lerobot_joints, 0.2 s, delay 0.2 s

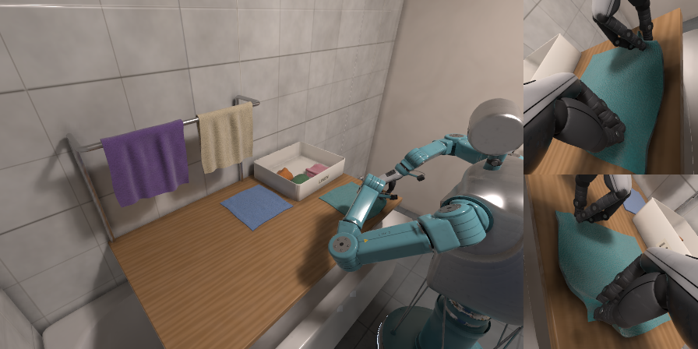R joints 93 47 -88 132 56 -62 47, 444 -78 44, -2 3 -100, 71 70 0, 2, tips 15 34 126, 22 51 126, 4 51 127. L joints 64 40 -55 131 53 -81 31, 447 81 44, -2 -2 -100, -71 71 0, 0, tips 13 -40 124, 21 -46 124, 4 -47 125. Torso joints 186. Base. Camera 24 974 762, 67 -53 -51, -63 -78 -1
{"right_j1.pos": 93.1, "right_j2.pos": 47.0, "right_j3.pos": -88.0, "right_j4.pos": 131.7, "right_j5.pos": 55.8, "right_j6.pos": -61.8, "right_j7.pos": 46.8, "right_grip.pos": 2, "right_thumb_x.pos": 14.9, "right_thumb_y.pos": 34.2, "right_thumb_z.pos": 125.6, "right_index_x.pos": 21.8, "right_index_y.pos": 51.5, "right_index_z.pos": 126.0, "right_middle_x.pos": 3.9, "right_middle_y.pos": 51.3, "right_middle_z.pos": 126.6, "left_j1.pos": 63.8, "left_j2.pos": 40.1, "left_j3.pos": -54.8, "left_j4.pos": 131.1, "left_j5.pos": 52.8, "left_j6.pos": -80.9, "left_j7.pos": 30.6, "left_grip.pos": 0, "left_thumb_x.pos": 12.9, "left_thumb_y.pos": -39.6, "left_thumb_z.pos": 124.1, "left_index_x.pos": 20.8, "left_index_y.pos": -46.2, "left_index_z.pos": 124.2, "left_middle_x.pos": 4.2, "left_middle_y.pos": -47.0, "left_middle_z.pos": 125.2, "t1.pos": 185.8, "forward.pos": 0.0, "left.pos": 0.0, "turn_left.pos": 0.0}

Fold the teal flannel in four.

{"right_j1.pos": 94.3, "right_j2.pos": 47.0, "right_j3.pos": -87.1, "right_j4.pos": 132.9, "right_j5.pos": 58.8, "right_j6.pos": -63.1, "right_j7.pos": 47.1, "right_grip.pos": 0, "right_thumb_x.pos": 15.8, "right_thumb_y.pos": 48.7, "right_thumb_z.pos": 121.5, "right_index_x.pos": 20.4, "right_index_y.pos": 43.6, "right_index_z.pos": 123.2, "right_middle_x.pos": 4.8, "right_middle_y.pos": 45.1, "right_middle_z.pos": 123.7, "left_j1.pos": 64.4, "left_j2.pos": 40.2, "left_j3.pos": -53.9, "left_j4.pos": 132.3, "left_j5.pos": 54.8, "left_j6.pos": -82.4, "left_j7.pos": 31.9, "left_grip.pos": 0, "left_thumb_x.pos": 15.0, "left_thumb_y.pos": -43.7, "left_thumb_z.pos": 123.1, "left_index_x.pos": 20.9, "left_index_y.pos": -47.5, "left_index_z.pos": 124.3, "left_middle_x.pos": 4.2, "left_middle_y.pos": -49.6, "left_middle_z.pos": 124.2, "t1.pos": 185.7, "forward.pos": 0.0, "left.pos": 0.0, "turn_left.pos": 0.0}
